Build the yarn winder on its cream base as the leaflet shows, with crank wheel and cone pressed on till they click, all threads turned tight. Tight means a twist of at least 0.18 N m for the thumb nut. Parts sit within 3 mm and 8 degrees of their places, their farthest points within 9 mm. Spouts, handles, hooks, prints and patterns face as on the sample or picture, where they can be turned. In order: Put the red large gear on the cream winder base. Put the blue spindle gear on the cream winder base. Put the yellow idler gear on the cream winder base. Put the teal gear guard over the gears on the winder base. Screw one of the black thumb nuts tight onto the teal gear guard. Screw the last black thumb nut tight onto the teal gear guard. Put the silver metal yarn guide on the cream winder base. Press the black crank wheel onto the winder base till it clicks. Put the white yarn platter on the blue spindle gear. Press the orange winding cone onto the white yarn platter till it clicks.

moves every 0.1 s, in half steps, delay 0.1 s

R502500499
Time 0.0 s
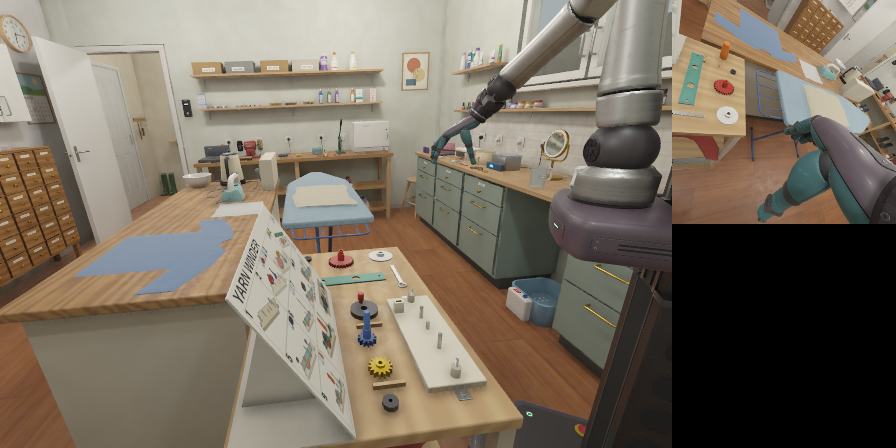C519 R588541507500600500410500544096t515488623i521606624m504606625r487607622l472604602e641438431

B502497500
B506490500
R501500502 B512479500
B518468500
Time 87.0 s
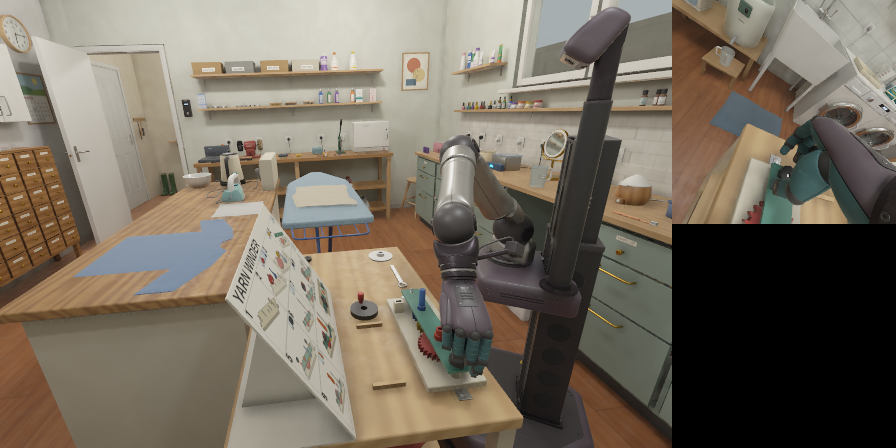C519 R552603362500600500492500400018t514523624i515569625m506543574r490541566l479539559e579531470

R449500548500488500500t501501500
R421500527500486500500t499499500
R416500495500486500500
R419500473500488500500i499495499
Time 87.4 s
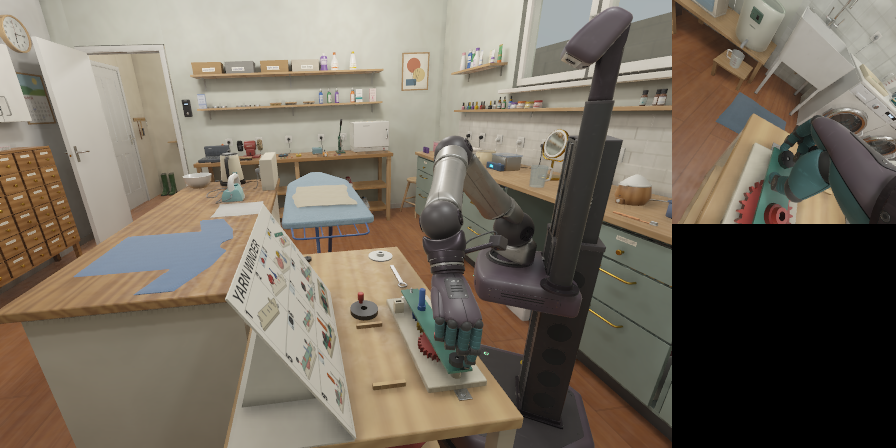C519 R549603367500600500499500400018t516525624i516573626m506543574r490541566l479539559e576531475

R466500464500488500500t499500500i499490499
R516498463500488500500
R542498485500486500500i500499500
R547498505500486500500
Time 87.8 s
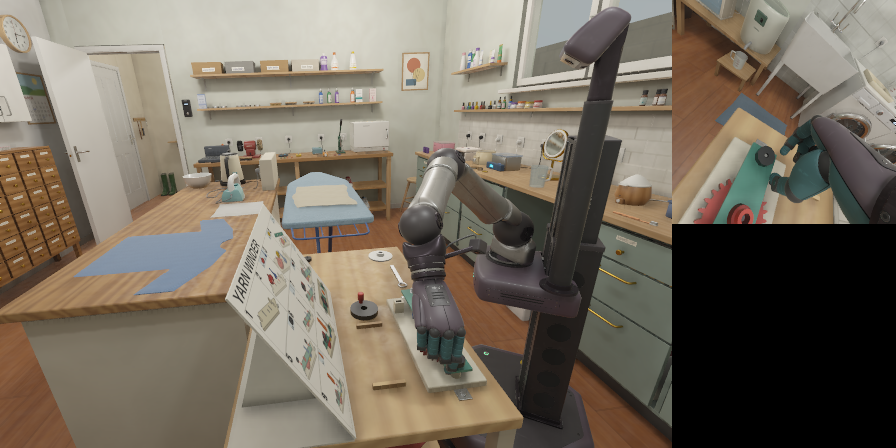C519 R540604363501600500506500400016t515525624i515568625m506543574r490541566l479539559e571539471

R534498515
R520498511
hold
hold
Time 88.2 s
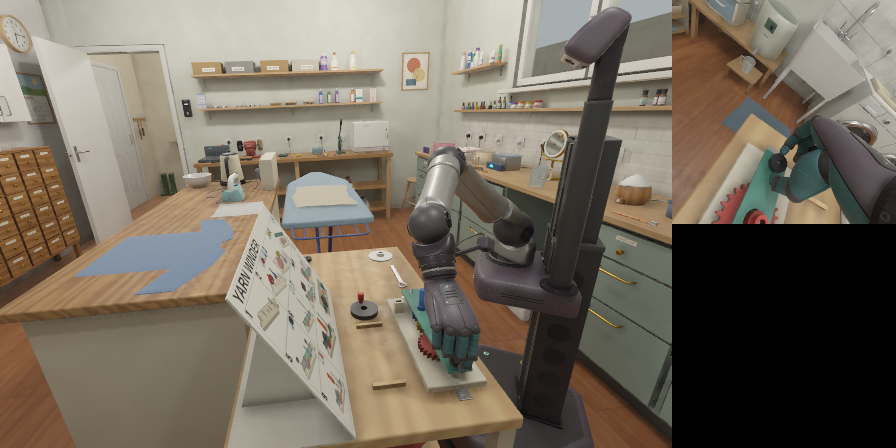C519 R546603364500600500512500401016t515525624i515569625m506543574r490541566l479539559e571537472

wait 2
R502502503t500504500i500496500
R503504505
R503504505498504501500t500504500
R503502505498510501500t500504500i500501500
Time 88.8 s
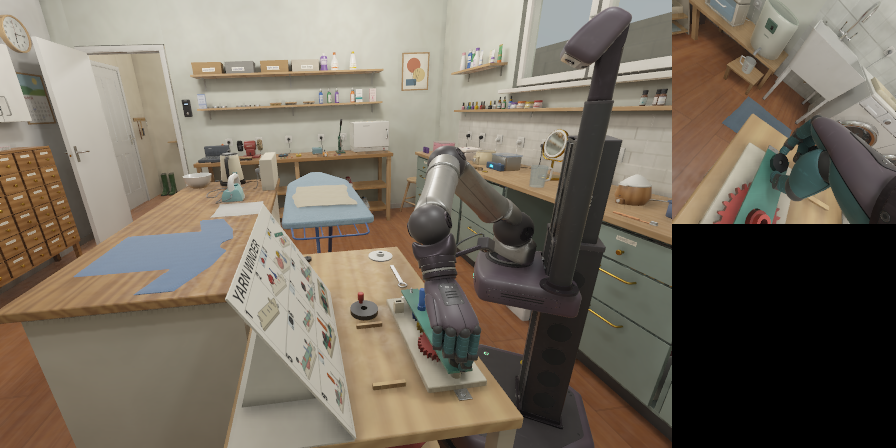C519 R546604364501600500512500401012t515528624i515567625m506543574r490541566l479539559e571537472

R502500503501530502500
R504500502500552500500t501508498i501490498
R504498500500568500500t503525490i505470488m500500497r500500498l500501498
R504498500500576500500t506541478i508456475r500500497l501500497
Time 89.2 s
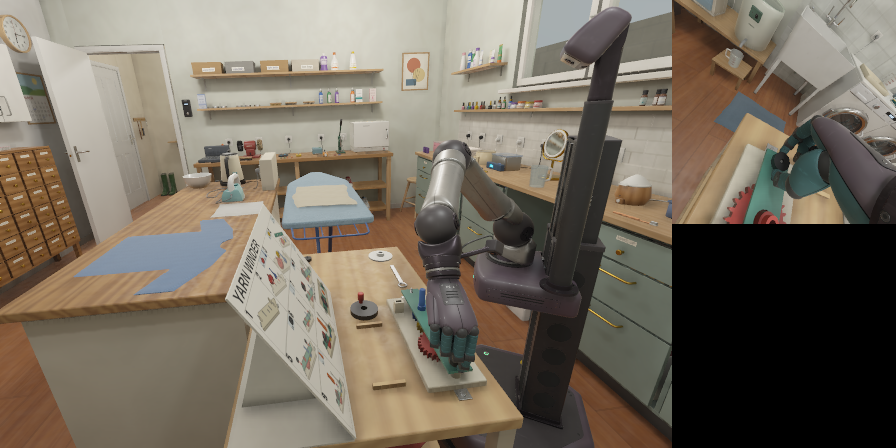C519 R546604365500600500495500400010t514530624i516567625m506543574r490541566l479539559e575534473

R503498501500580500500t508545474i509454471m500500497l501501497
R504498502501580502500m500500497r500500497l501501498
R503498501499580503500t511544474i508455472m500500497r500500497l501500498
R501496502499580503500t513543475m500500497l500500498
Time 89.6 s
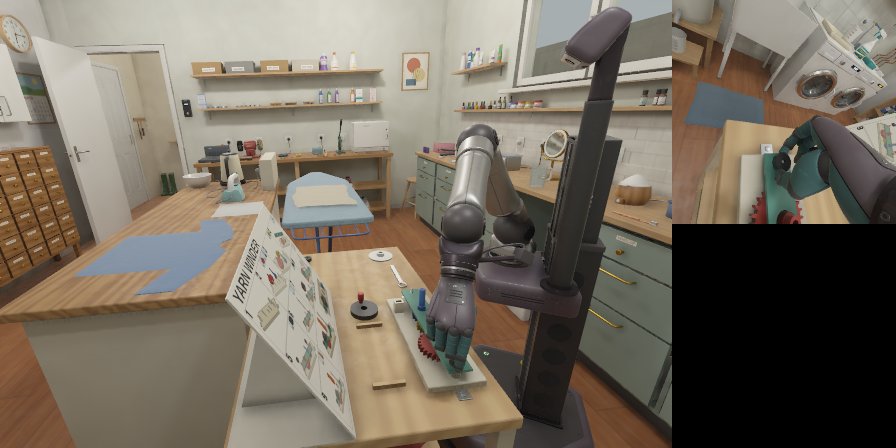C519 R547605364501600501455501411007t510533623i516566624m506543570r490541562l479540556e589524467

R501496502498582501500m500500497r500500497l500500498
R500496500498582501500
R500496500498582501500i508454473m500500497r500501497l500501498
R500496500499580503500e548510442
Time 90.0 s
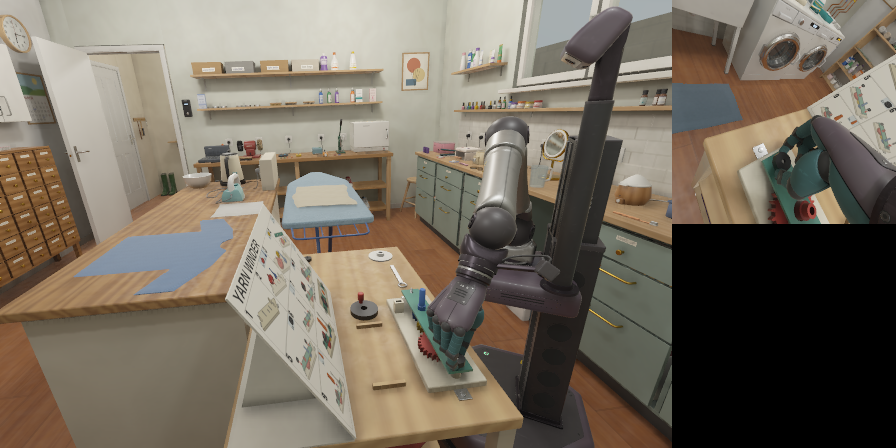C519 R547604364501600500422500437006t510533623i517566624m506543567r490541559l479540554e603520458

R500496500501566502500t514542475m500500497r500501498l500501498
R499496503501550502500
R499496503500538500500t515543474m500501498r500501498
R499496503500532500500
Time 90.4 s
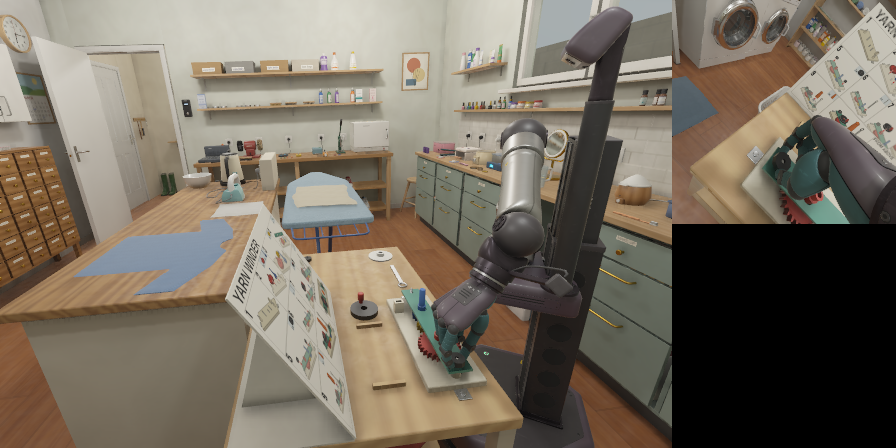C519 R547604364500600500406500467006t510533623i517566624m506544564r490542557l478541552e609521451

R501496502500530500500
R499496503500528500500
R501496502500528500500t516543474i509454473m500501500r499501500
R499496503500528500500
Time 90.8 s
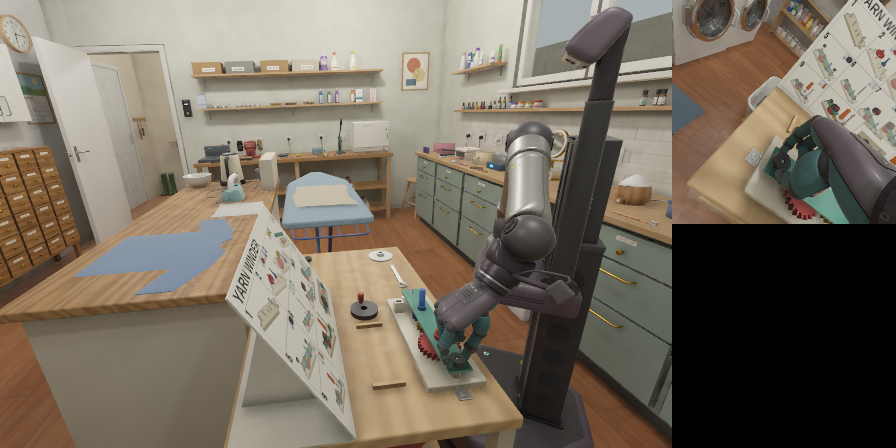C519 R547604364500600499402500481007t510533623i517566624m506544563r490542556l478541551e611523448

R501496502500528500500
R501496502500528500500
R501496502500528500500
R501496502500528500500t517543473
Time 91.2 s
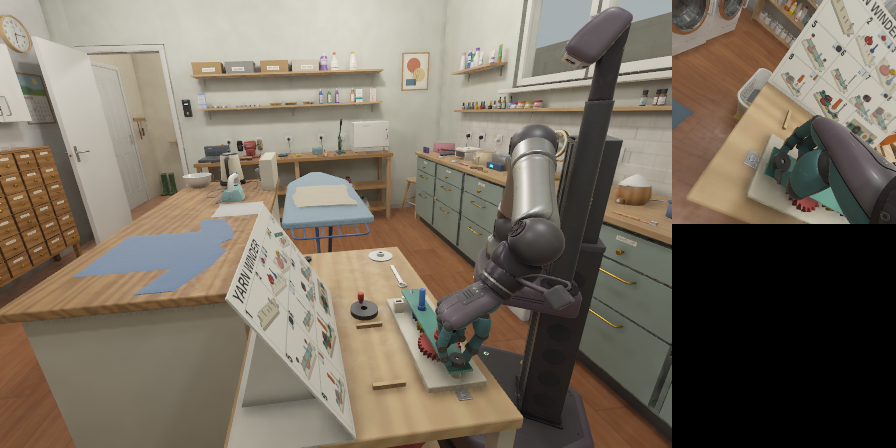C519 R547604364500600499400500495008t511533623i516566624m506545563r490543556l478541551e612524445

R501496502500528500500
R501498502500494500500
hold
hold
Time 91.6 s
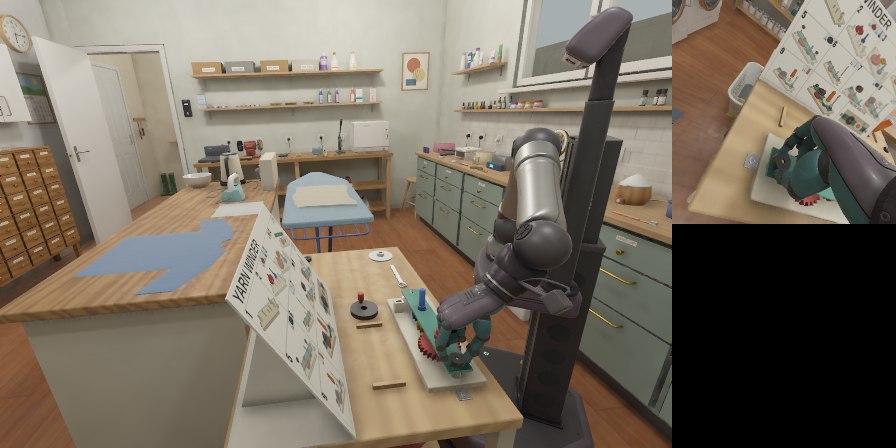C519 R547604364500600499400500502008t511533623i516567624m506545563r490543556l478541551e612526442

hold
hold
Rt511529487i505470488
R501496502t502505499i501494499
R501494502t500498500i500502500
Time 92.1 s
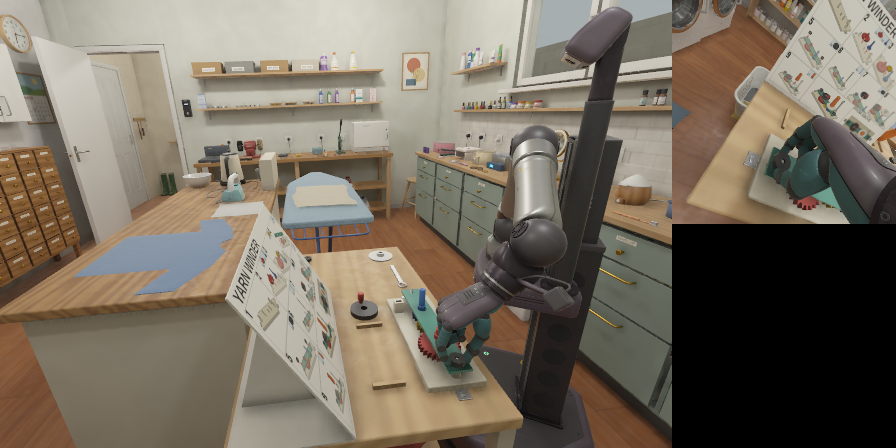C519 R547604364500600499400500497008t512532623i515567624m506545563r490543556l478541551e612525444

R502492503t501497500i501504500
Rt502490500i500508500m500499502r500499501l500499501
R501490502t503487500i500510500m500499505r500498504l500499504
R499486503t502489501i499507501m500500506l500499503
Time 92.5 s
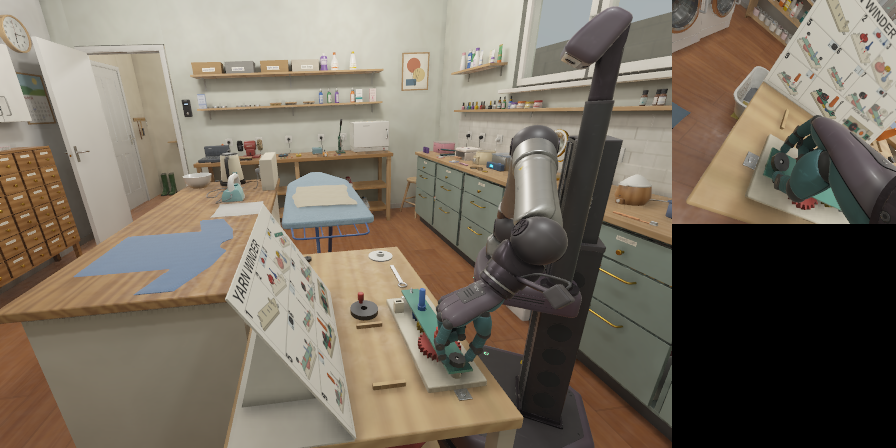C519 R547603364500600499400500498018t513526623i516573625m506545564r490542557l478541552e612525444

R497474506t502496501i500500501m500500506r500498504l501499506
R487458526500496500500m500500506r500499505
R474446547500492500500m500499505l501499504
R456454576500486500500r500501503
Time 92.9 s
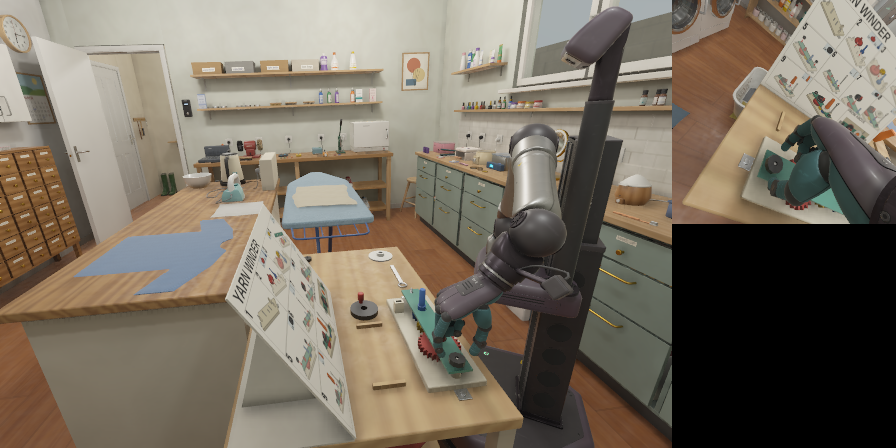C519 R546600365500600499400500497026t515519624i515575626m506544572r490540563l478539558e612524445

R440472600500482500500r500500502
R431488616500478500500i499499500m500500501r500500502
R426498624500476500500
R425502627500476500500
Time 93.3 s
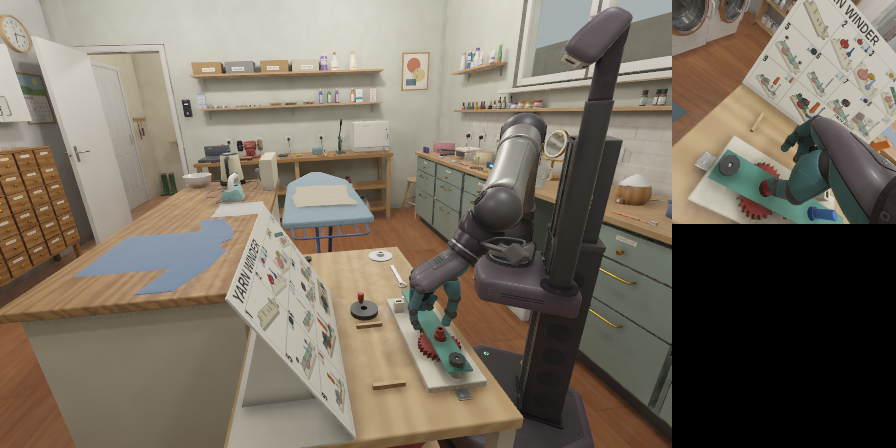C519 R537595380500600499401500488025t515519624i515575626m506544574r490540566l479539559e611518456

R424502628500476500500
R424502628500476500500
R425502629498476501500
R426502628499476503500
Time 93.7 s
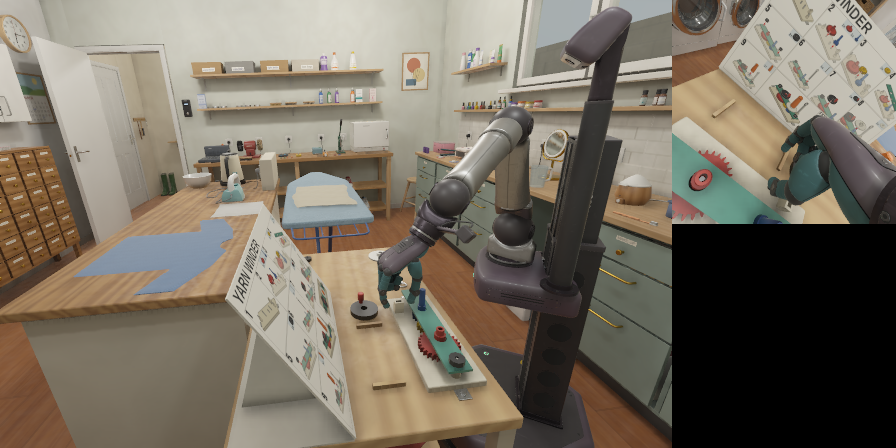C519 R525596399501600500403501475025t515519624i515574626m506544574r490540566l479539559e609514468

R426502628499476503500
R425502627501476502500
R424502628500476500500
R424504628500476500500
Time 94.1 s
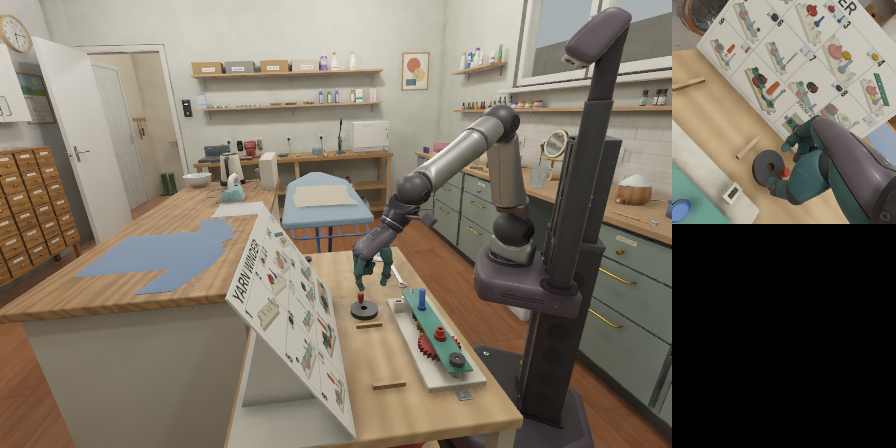C519 R513596419500600499407500462025t515519624i515574626m506544574r490540566l479539559e606513478

R424502628500476500500
R425502629501476502500
R425502629501476502500
R425502629499476503500
